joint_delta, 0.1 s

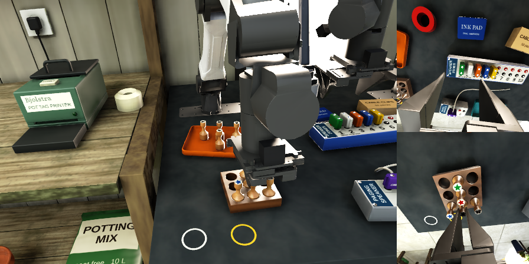R joints 5 32 78 64 89 0, 454 -261 54, 11 2 -99, -9 100 1, 13. L joints 52 35 58 88 90 52, 268 -28 121, -2 2 -100, 1 100 2, 75. Camera 808 -351 369, -86 1 -51, 5 100 -7

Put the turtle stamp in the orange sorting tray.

R500500482520500500490
